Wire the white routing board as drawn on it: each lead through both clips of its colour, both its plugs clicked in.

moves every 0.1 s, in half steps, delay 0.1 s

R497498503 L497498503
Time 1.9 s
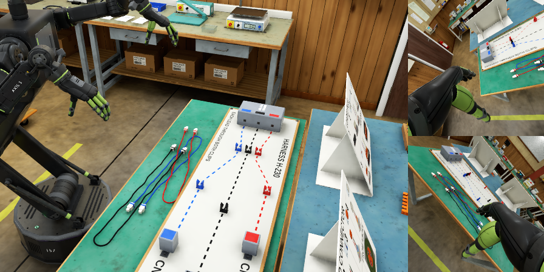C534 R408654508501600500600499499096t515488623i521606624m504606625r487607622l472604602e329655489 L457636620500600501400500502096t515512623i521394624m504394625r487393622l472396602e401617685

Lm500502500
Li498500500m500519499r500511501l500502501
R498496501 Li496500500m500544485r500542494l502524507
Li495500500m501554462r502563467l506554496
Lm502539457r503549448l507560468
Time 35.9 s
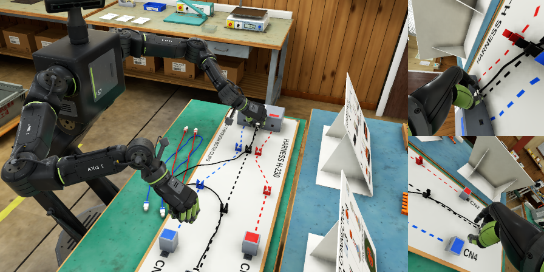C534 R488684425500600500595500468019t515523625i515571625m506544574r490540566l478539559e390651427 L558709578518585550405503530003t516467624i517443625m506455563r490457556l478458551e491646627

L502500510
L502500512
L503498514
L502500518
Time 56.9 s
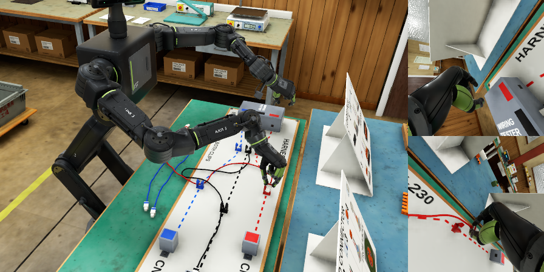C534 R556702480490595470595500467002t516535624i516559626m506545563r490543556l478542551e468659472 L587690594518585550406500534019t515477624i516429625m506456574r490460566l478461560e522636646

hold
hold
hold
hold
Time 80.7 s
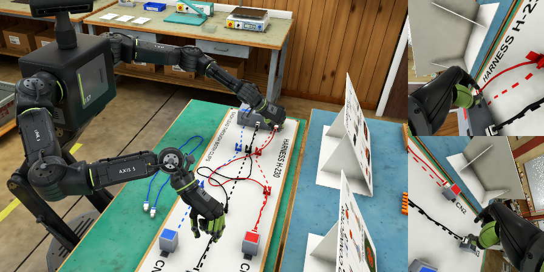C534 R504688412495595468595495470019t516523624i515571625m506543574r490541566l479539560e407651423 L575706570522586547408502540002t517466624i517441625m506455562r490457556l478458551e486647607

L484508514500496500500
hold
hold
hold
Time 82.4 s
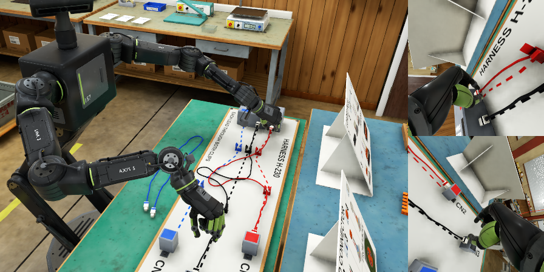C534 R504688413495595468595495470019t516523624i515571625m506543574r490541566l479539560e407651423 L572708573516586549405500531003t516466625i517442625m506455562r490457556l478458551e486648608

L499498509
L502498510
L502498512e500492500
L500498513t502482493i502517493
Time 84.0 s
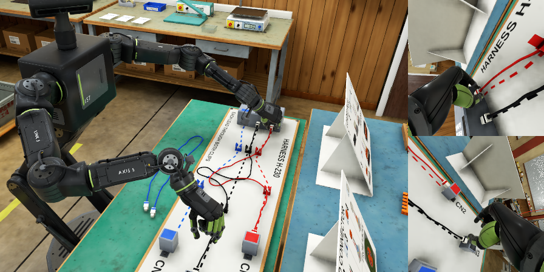C534 R503688412495595468595495470019t516523624i515571625m506543574r490541566l479539560e407651423 L573709576517586548405501531001t518465624i516442625m506455563r490457556l478458551e486647611

L501504533
hold
hold
hold
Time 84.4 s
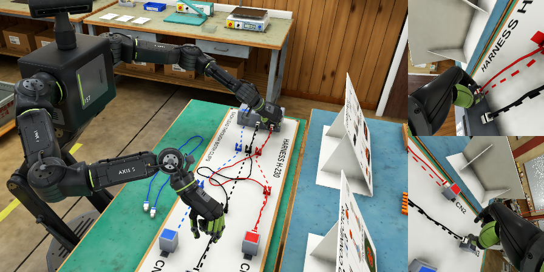C534 R504688412495595468595495470019t516523624i515571625m506543574r490541566l479539560e407651423 L573709577516586548405501531001t518465624i516442625m506455563r490457556l478458551e486647611

hold
L498502513
L496500501
L494498496
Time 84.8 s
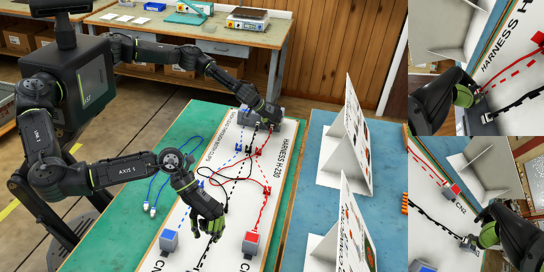C534 R504688412495595468595495470019t516523624i515571625m506543574r490541566l479539560e407651423 L573709577516586549405500531001t518465624i516442625m506455563r490457556l478458551e486647611

L494498496t502473488i505526487
Lt501491497i502510497
Lt501501500i500499500
Lt501503500i500497500
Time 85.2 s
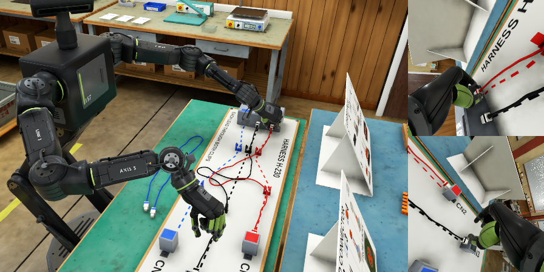C534 R504688413495595468595495471019t516523624i515571625m506543574r490541566l479539560e407651423 L573709577516586549404500530003t517465624i516440625m506455563r490457556l478458551e486647609

Lt501505500i500496500
Lt499512500i499490500m500501505r500502504l501502502
Lt498509500m500500505r500501503l500501503
Li499495500m500500505r500502507l500502506
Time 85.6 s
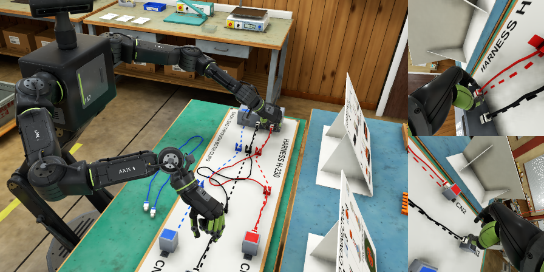C534 R504688412495595468595495470019t516523624i515571625m506543574r490541566l479539560e407651423 L573709576515585550404500530018t517476624i515430625m506456567r490458558l478460553e486647609

Lm500499504r500501504
Lt499500500i500501500m500500502l500500503
Lm500500502r500500502l501500502
Lm500500502
L499498503r500500502
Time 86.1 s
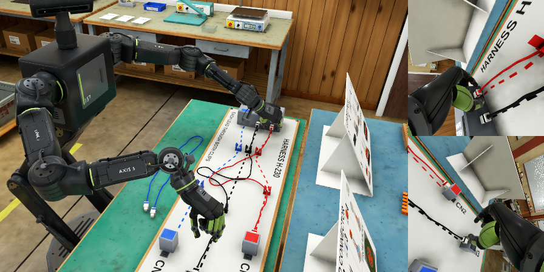C534 R504688412495595468595495470019t516523624i515571625m506543574r490541566l479539560e407651423 L573709576515586550404500530019t515477624i515429625m507455572r490459564l479461559e486647609

Lm500500502r500500502l500500501
L496494501
L494478494
L493458488m500501501
L492432484
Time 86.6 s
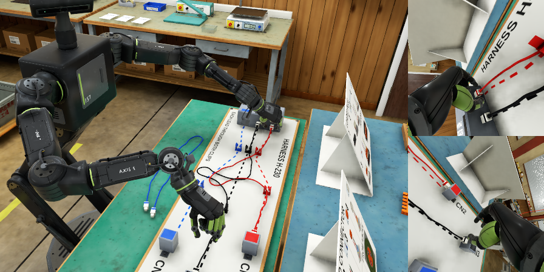C534 R504688413495595468595495470019t516523624i515571625m506543574r490541566l479539560e407651423 L572706575516586549405500530019t515477624i515429625m507456573r490459566l479461560e486646609

L484416480500504500500
L464430464500522500500e499464526
L441458447500544500500
L425482438500558500500
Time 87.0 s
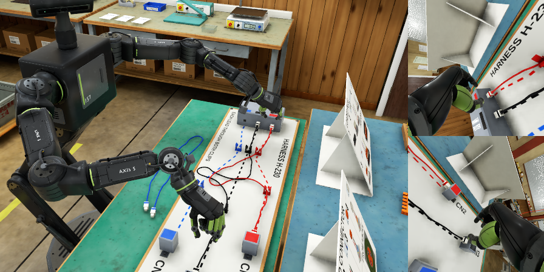C534 R504688412495595468595495470019t516523624i515571625m506543574r490541566l479539560e407651423 L567691568521585547409500541019t515477624i515430625m507456574r490459566l479461560e486639616

L417498430500564500500
L414504427500566500500
L413506425500568500500e491500527
L413506425500570500500e493496517
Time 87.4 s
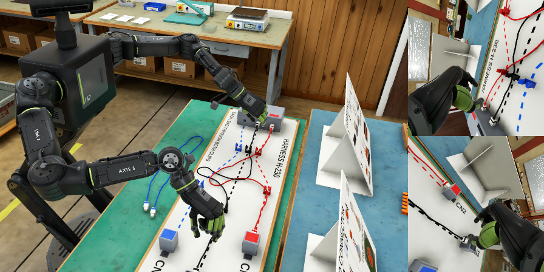C534 R504688413495595468595495470019t516523624i515571625m506543574r490541566l479539560e407651423 L552691554539585535433500575019t515477624i515430625m507456574r490459566l479461560e483639623

L414504427500568500500e497494510
L412506427501568502500
L412508427501570502500
L416504426498570501500
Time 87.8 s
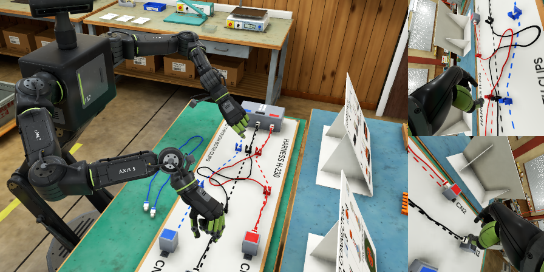C534 R504688413495595468595495470019t516523624i515571625m506543574r490541566l479539560e407651423 L531692534552585508486499599019t515477624i515430625m507456574r490459566l479461560e483638625

L416506426498568501500
L415504424500568500500
L416504426500570500500
L418504425499570503500
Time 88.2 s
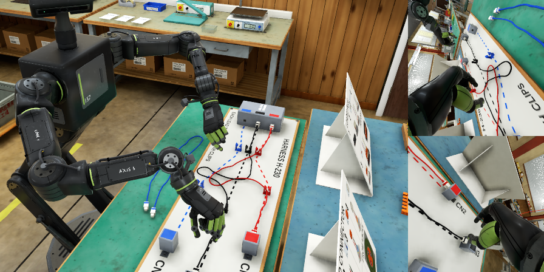C534 R504688413495595468595495470019t516523624i515571625m506543574r490541566l479539560e407651423 L516693519550585485530499595019t515477624i515430625m507456574r490459566l479461560e485637620

L420504425499568503500
L419504427498568501500
L419504427498568501500
L420504427498568501500e500534400
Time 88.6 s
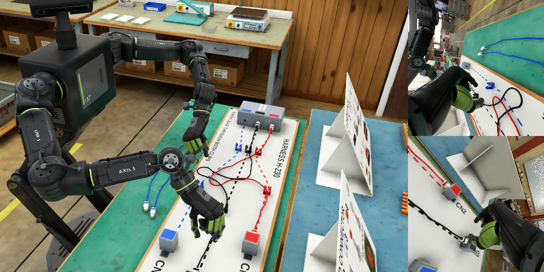C534 R504688412495595468595495470019t516523624i515571625m506543574r490541566l479539560e407651423 L498694501536585462574500568019t515477624i515430625m507456574r490459566l479461560e487643607

L422504426498568501500e492528390
L426506429498568501500e483522383
L429508434498564501500
L439514443497552499500
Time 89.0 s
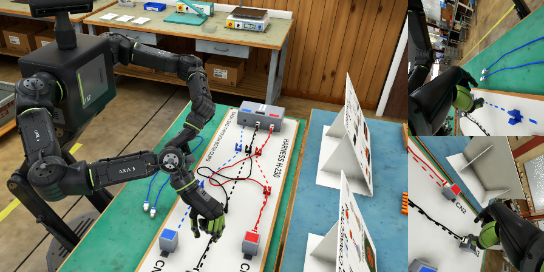C534 R504688412495595468595495470019t516523624i515571625m506543574r490541566l479539560e407651423 L480696484511585449598501522019t515477624i515430625m507456574r490459566l479461560e486649583

L446522451499536498500
L453538457500518500500
L457550462
L467544474
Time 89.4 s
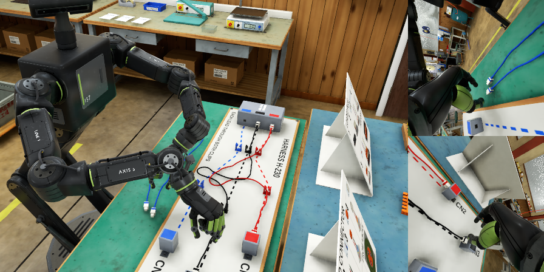C534 R504688412495595468595495470019t516523624i515571625m506543574r490541566l479539560e407651423 L467702471496585447600501493019t515477624i515430625m507456574r490459566l479461560e478653564

L479532484e484510478
L489516493
hold
hold
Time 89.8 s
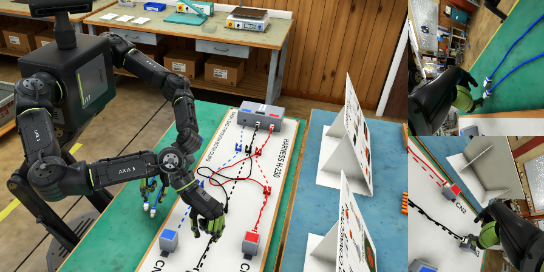C534 R504688412495595468595495470019t516523624i515571625m506543574r490541566l479539560e407651423 L462710467496585447600501493019t515477624i515430625m507456574r490459566l479461560e475656559

hold
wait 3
L499496504
hold
L499498504
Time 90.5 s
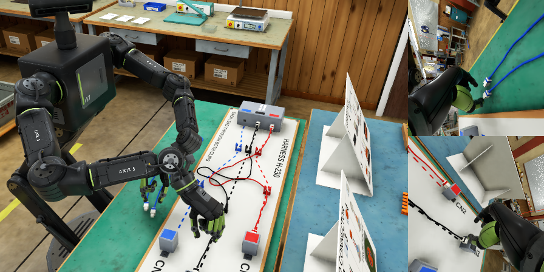C534 R504688412495595468595495470019t516523624i515571625m506543574r490541566l479539560e407651423 L462710467496585447600500493019t515477624i515430625m507456574r490459566l479461560e475656559

hold
L499498503
L499500503t500496500i500505500
L500508500499498498500
L501518497499496498500t500496500i500505500
L501520497t500499500i500503499
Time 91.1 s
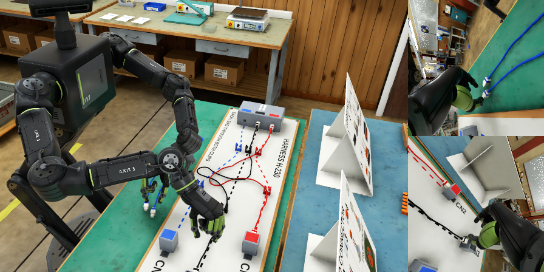C534 R504688412495595468595495470019t516523624i515571625m506543574r490541566l479539560e407651423 L463711467497585447600500494014t515474624i515433626m507456574r490459566l479461560e475657559

L499518498t500493499i501509498m500500499r500500499l500500499
L502516499t500498500i500503500m499500500r500501500l501500500
L507512502t500493498i501507498m500500499r500500498l500500498
L510510503t499502501i499495501m500500501r500500501l500500501
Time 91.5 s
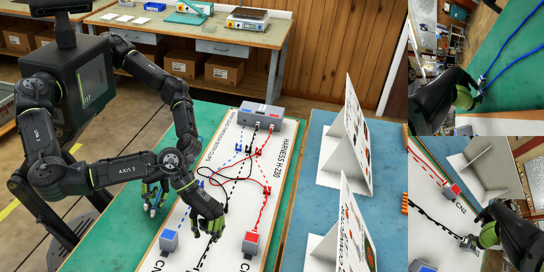C534 R504688412495595468595495470019t516523624i515571625m506543574r490541566l479539560e407651423 L463716466497585447600500495006t515469624i516440624m506457573r490460565l479461559e473659558

L508512504i499495501l500500501
L506512504t500504501i499494501
Lt500495500i500503500
hold
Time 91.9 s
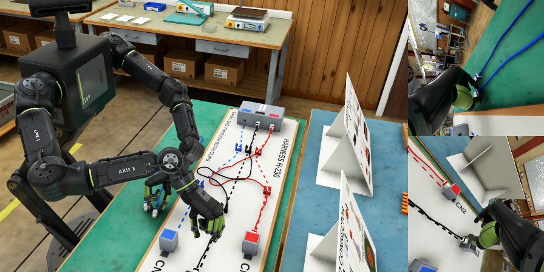C534 R504688412495595468595495470019t516523624i515571625m506543574r490541566l479539560e407651423 L465718466498585447600500495010t515471624i515435625m506456574r490460566l479461560e472661557

Li500505500
Lt500496500i500505500
Lt501494498i501506498m500500499r500500499l500500499
Lt501487495i502512495m500500497r500500497l500500497
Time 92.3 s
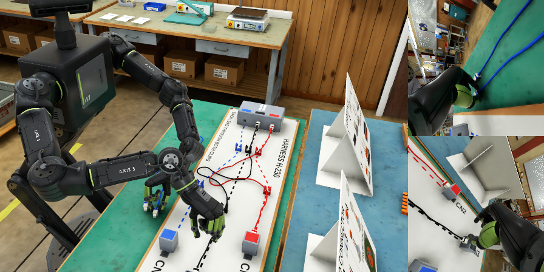C534 R504688412495595468595495470019t516523624i515571625m506543574r490541566l479539560e407651423 L465718466498585447600500495004t515466625i515439626m506456574r490460566l479461560e472661557

Lt502482493i503517493l501500497
Lm500500497r500500497
L499494503m500500497r500500497l501499498
L499480503m500500497l501500498
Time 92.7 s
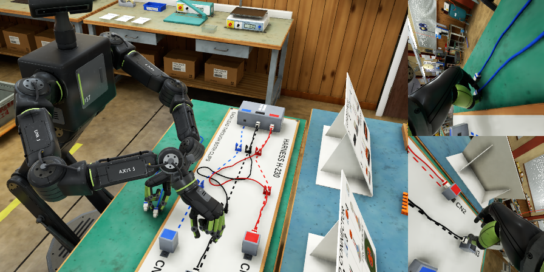C534 R504688412495595468595495470019t516523624i515571625m506543574r490541566l479539560e407651423 L465718466498585447600500495001t515464624i516440625m507456571r490460563l479461557e472660557

L499464504500498500500m500500497r500500497l500500498
L505452515500488500500m500500497l500500498
L512446528500476500500m500500497r500500497l500500498e539472556
L523446551500464500500
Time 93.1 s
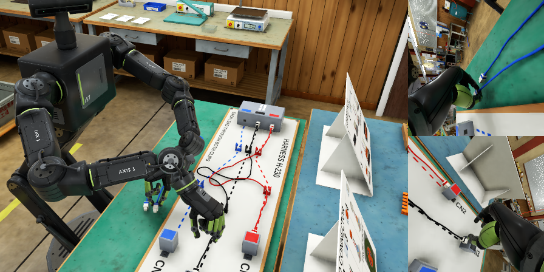C534 R504688412495595468595495470019t516523624i515571625m506543574r490541566l479539560e407651423 L466710467501585447600500501001t515464624i516440625m507456567r491460559l479460554e478656564

L533450573500454500500m500500497r499499498l500499498
L542460587500446500500e541464621
L544470593500442500500e529456623
L543476595500444500500m500499499r500499499l500499499e517452617
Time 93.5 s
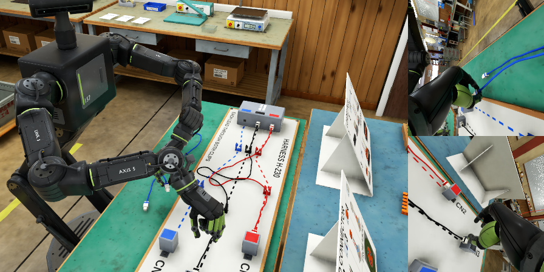C534 R504688413495595468595495470019t516523624i515571625m506543574r490541566l479539560e407651423 L474702481518585450595499532001t515464624i516440625m507456564r490459557l479459552e485650584

L545478594500444500500e506444606
L551476588501442502500
L556468580500440500500r500498499
L564458554494438496500
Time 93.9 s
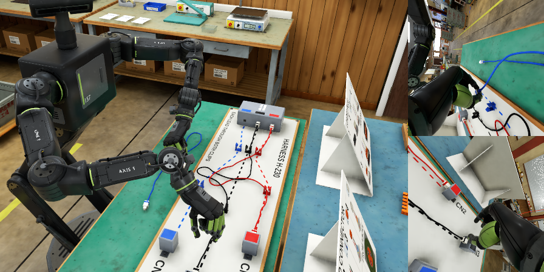C534 R504688412495595468595495470019t516523624i515571625m506543574r490541566l479539560e407651423 L485696502537585462572500570002t515464624i516440625m507455563r490458556l478458551e487638608

L569450522488438491500
L575440490487440488500
L578434470484440486500
L579430459482440485500
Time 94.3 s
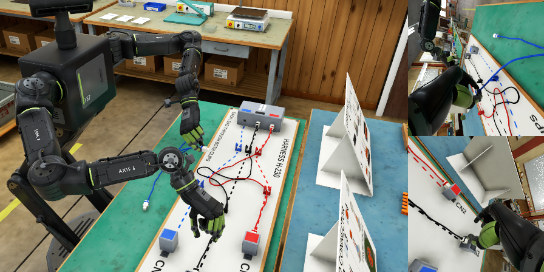C534 R504688413495595468595495470019t516523624i515571625m506543574r490541566l479539560e407651423 L501686508556580478534502594002t515464624i516440625m507455563r490457556l478458551e486635615

L578432457484442485500
L576438464484442485500
L572450474484440485500
L563476499489438493500
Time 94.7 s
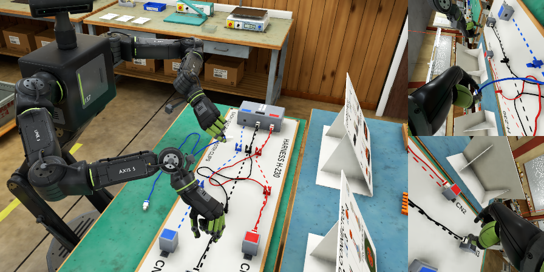C534 R504688412495595468595495470019t516523624i515571625m506543574r490541566l479539560e407651423 L521670500571570499487515598002t515464624i516440625m507455563r490457556l478458551e488638598

L551504524493438505500
L539534554497440514500e497516469
L529554575497440520500e497522486
L525564582497442522500e497528497
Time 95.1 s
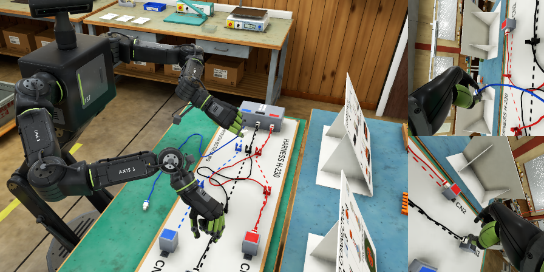C534 R504688412495595468595495470019t516523624i515571625m506543574r490541566l479539560e407651423 L532673508561574527444517581002t515464624i516440625m507455563r490457556l478458551e488642592

L524568585499444522500e496528501
L524568585500442523500
L522564584499444522500
L519560582500458517500
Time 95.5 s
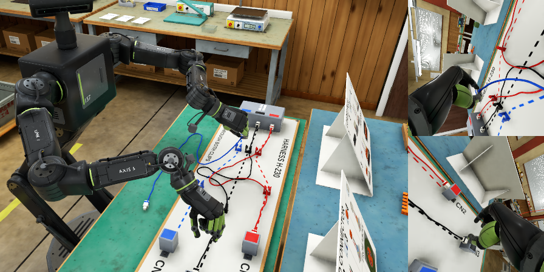C534 R504688412495595468595495470019t516523624i515571625m506543574r490541566l479539560e407651423 L537688527531583546413506548002t515464624i516440625m507455563r490457556l478458551e487648593

L520556584500474511500
L513550584499488504500
L505540579
L496526561e494506553
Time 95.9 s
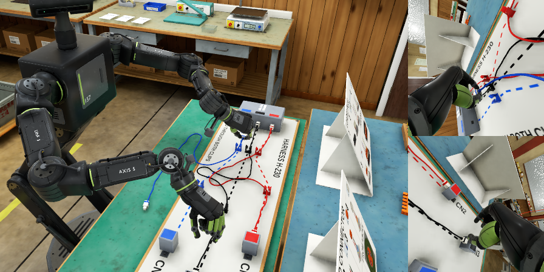C534 R504688412495595468595495470019t516523624i515571625m506543574r490541566l479539560e407651423 L539700543517585550405500533002t515464624i516440625m507455563r490457556l478458551e486653601

L491512539
L492502518
hold
hold
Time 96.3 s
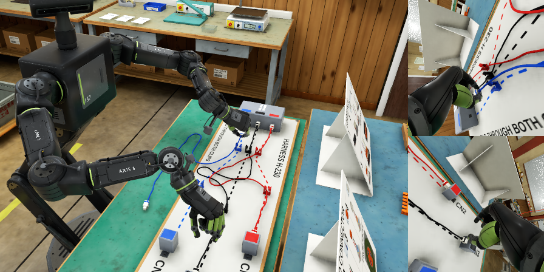C534 R504688412495595468595495470019t516523624i515571625m506543574r490541566l479539560e407651423 L538704552517585550406500533002t515464624i516440625m507455563r490457556l478458551e485654610

hold
hold
L495508498514494493500
L494518494529488485500
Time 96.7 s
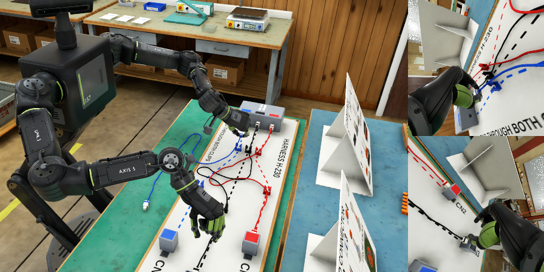C534 R504688413495595468595495470019t516523624i515571625m506543574r490541566l479539560e407651423 L538704552518582554405500531002t515464624i516440625m507455563r490457556l478458551e485654607

L492524490529486485500
L495526493523490487500
L499528503514494493500
L500526513
